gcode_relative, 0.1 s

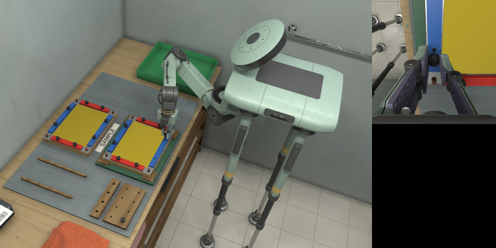R 438 177 117, 0 0 -100, 100 0 0, 15. Base. Camera 57 1330 1457, 17 -67 -72, -94 -34 10

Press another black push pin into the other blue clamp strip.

G91 G1 X0.8 Y-0.1 Z-3.8 A0.0 B0.0 C0.0 S0.0
